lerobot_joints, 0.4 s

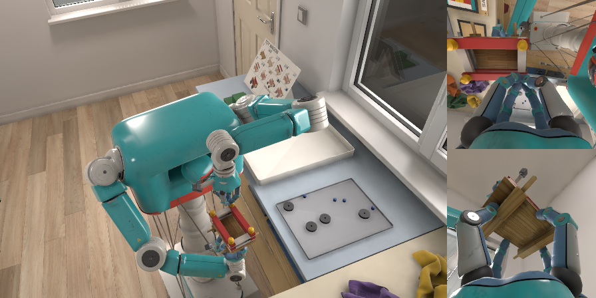R joints 43 1 -65 58 39 104 118, 384 1 303, -1 0 100, 100 0 1, 93, tips 0 -53 123, 39 0 123, 0 53 123, -41 0 124. L joints 114 37 -71 105 -62 91 -40, 327 21 389, 1 0 -100, -70 -71 -1, 0, tips 0 6 124, 7 0 125, 0 -6 124, -8 0 123. Torso joints 472. Base. Camera 919 -254 1203, -66 31 -68, 48 88 -6
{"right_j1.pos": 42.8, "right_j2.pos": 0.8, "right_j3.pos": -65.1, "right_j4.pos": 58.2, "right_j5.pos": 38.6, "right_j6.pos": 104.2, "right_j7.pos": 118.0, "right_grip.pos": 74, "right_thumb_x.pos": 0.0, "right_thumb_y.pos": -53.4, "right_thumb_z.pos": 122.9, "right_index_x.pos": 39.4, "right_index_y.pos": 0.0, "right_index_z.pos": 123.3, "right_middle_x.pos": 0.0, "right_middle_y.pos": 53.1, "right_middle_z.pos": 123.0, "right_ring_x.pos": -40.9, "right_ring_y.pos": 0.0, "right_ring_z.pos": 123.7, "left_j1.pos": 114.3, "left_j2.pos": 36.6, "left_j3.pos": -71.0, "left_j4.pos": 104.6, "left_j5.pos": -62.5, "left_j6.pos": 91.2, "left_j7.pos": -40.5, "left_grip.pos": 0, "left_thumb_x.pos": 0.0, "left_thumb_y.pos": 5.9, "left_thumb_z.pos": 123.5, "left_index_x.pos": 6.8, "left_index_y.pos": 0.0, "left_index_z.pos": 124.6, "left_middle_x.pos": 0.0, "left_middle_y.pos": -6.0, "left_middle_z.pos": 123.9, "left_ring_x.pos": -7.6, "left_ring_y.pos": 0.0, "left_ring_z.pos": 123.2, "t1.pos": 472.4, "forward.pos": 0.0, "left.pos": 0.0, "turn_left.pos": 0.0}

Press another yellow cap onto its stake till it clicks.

{"right_j1.pos": 42.7, "right_j2.pos": 0.9, "right_j3.pos": -65.1, "right_j4.pos": 58.4, "right_j5.pos": 38.7, "right_j6.pos": 104.1, "right_j7.pos": 117.9, "right_grip.pos": 62, "right_thumb_x.pos": 0.0, "right_thumb_y.pos": -14.3, "right_thumb_z.pos": 115.0, "right_index_x.pos": -9.6, "right_index_y.pos": 6.0, "right_index_z.pos": 92.3, "right_middle_x.pos": -1.0, "right_middle_y.pos": -0.9, "right_middle_z.pos": 102.0, "right_ring_x.pos": 9.1, "right_ring_y.pos": 6.0, "right_ring_z.pos": 93.6, "left_j1.pos": 112.0, "left_j2.pos": 38.4, "left_j3.pos": -71.8, "left_j4.pos": 108.6, "left_j5.pos": -64.2, "left_j6.pos": 89.6, "left_j7.pos": -39.6, "left_grip.pos": 0, "left_thumb_x.pos": 0.0, "left_thumb_y.pos": -1.1, "left_thumb_z.pos": 120.5, "left_index_x.pos": -5.2, "left_index_y.pos": 0.0, "left_index_z.pos": 118.6, "left_middle_x.pos": 0.0, "left_middle_y.pos": 4.4, "left_middle_z.pos": 118.5, "left_ring_x.pos": 0.4, "left_ring_y.pos": 0.0, "left_ring_z.pos": 119.1, "t1.pos": 472.6, "forward.pos": -0.1, "left.pos": 0.1, "turn_left.pos": 0.0}
